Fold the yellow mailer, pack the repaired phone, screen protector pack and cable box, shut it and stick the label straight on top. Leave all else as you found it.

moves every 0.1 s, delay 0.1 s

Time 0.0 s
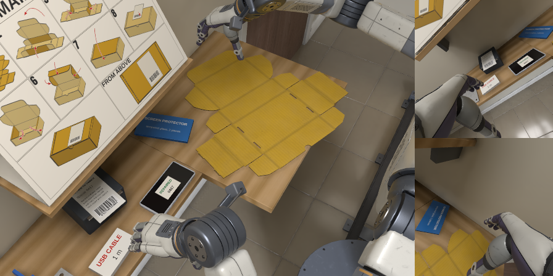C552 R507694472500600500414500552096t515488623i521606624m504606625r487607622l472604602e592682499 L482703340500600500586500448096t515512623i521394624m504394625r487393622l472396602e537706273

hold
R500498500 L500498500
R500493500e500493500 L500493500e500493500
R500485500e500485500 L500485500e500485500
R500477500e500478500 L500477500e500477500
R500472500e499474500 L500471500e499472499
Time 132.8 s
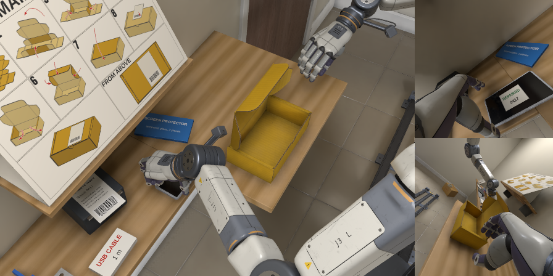C552 R571715469468593481439464429045t515516624i521577625m504575625r488577621l473578609e678660497 L474736399495600504585507448094t515508624i523398626m506399625r490460566l478460559e530675309

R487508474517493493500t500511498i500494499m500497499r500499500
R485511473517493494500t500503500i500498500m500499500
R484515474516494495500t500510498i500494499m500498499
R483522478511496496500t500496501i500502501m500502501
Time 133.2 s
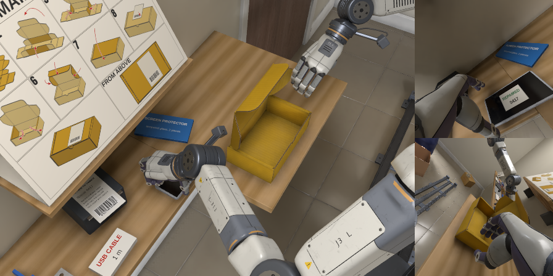C552 R566718459478597499445487418034t515524624i521572625m504573625r488575621l473577609e667665498 L474736399495600504585507448094t515508624i523398626m506399625r490460566l478460559e530675309

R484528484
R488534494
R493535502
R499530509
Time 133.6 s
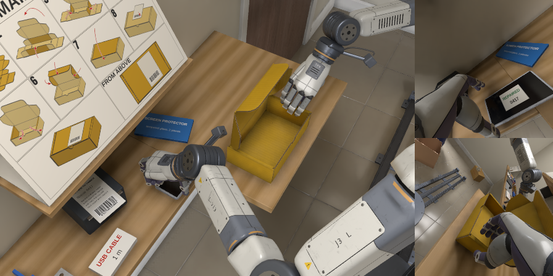C552 R560729453481598508447497415038t515521624i521573626m504574626r488575621l473577609e657674493 L474736399495600504585507448094t515508624i523398626m506399625r490460566l478460559e530675309

R504523513 L501500501
R508513517 L505501507
R511506520 L510502514
R512502521 L513502519499501499500
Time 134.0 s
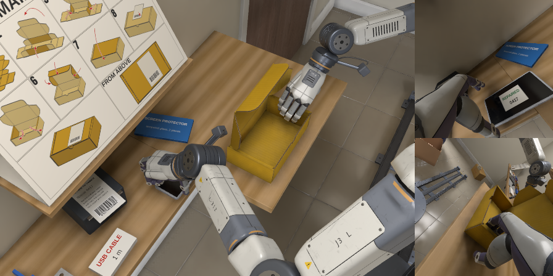C552 R561738457481598508447497415039t515520624i521574626m504574626r488575621l473577609e658674492 L475736400495600504585507448094t515508624i523398626m506399625r490460566l478460559e530675310

R512502520 L514501520
R508501514 L513501520499501499500
L512501518
L508501512
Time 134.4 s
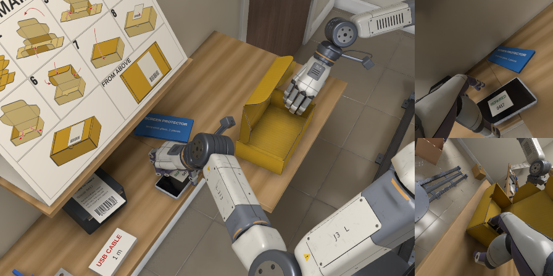C552 R565739465481598508447497415039t515520624i521574626m504575626r488575621l473577609e662671495 L480737407496600503585505447094t515508624i523398626m506399625r490460566l478460559e531678315

hold
hold
hold
hold
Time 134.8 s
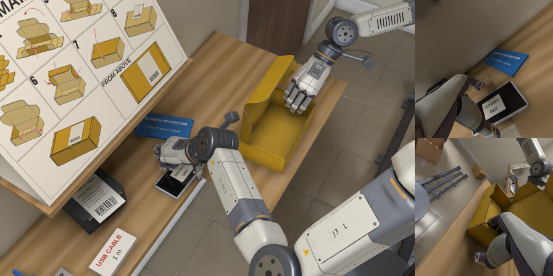C552 R566739465481598508447497415039t515520624i521574626m504575626r488575621l473577609e662671495 L482737410496600503585505447094t515508624i523398626m506399625r490460566l478460559e532679317

hold
R500500499 L501499499
hold
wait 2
R500485494 L501507502499501498500
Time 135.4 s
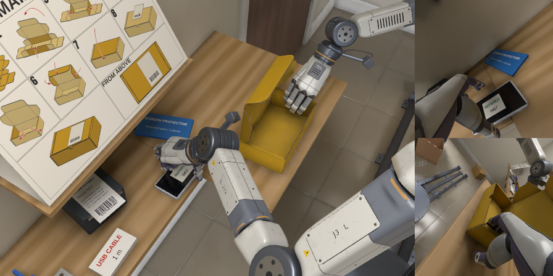C552 R566739465481598508447497415039t515520624i521574626m504575626r488575621l473577609e662671495 L482737410496600503585505447094t515508624i523398626m506399625r490460566l478460559e532679317

R500469490 L502513505498501496500
R504456494498501501500 L502517505498500497500
R511456503495502501500t500495500i500505500m500504500r500504500l500505500 L501515502t500494500i500503500m500505500
R517465518490503501500t500489500i500510500m500510500r500510500l500509500 L502510500
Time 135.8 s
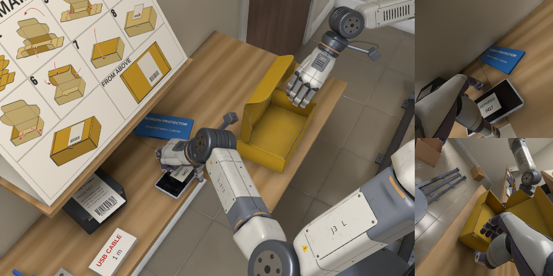C552 R566727462480598507447495416039t515520624i521574626m504575626r488575621l473577609e664668497 L483741411499600501584501446094t515508624i523398626m506399625r490460566l478460559e532680320

R519477529485505501500r500509500 L501504500500500500500
R520484537482506501500l500505500 Lt500495500i500503499m500505500
R519487538481507502500 Lt500494500i500504500m500505500
R519487538482507502500 Lt500494500i500504500m500505500
